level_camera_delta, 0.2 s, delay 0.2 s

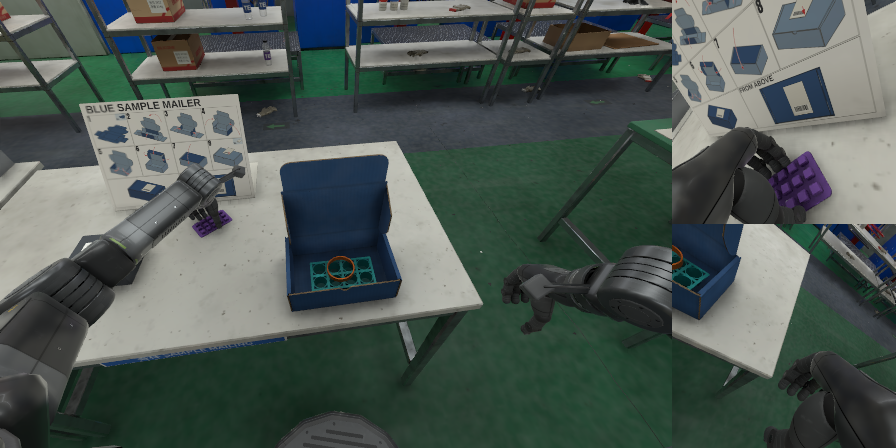R 327 481 223, 0 99 -17, 4 17 98, 46, tips 15 16 124, 21 78 125, 4 78 126, -12 78 122, -27 79 109. L -361 587 560, 0 100 0, 69 0 -72, 48, tips 15 -13 125, 21 -75 126, 4 -76 126, -12 -74 122, -28 -75 110. Base. Head 7 46. Camera 1404, 0 74 67, 100 0 0

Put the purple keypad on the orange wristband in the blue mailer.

R500500500500500500499t501500500i500501500m500500500r500500500l500500500 L500470500500500500483t500485498i500507498m500506499r500502499l500503500
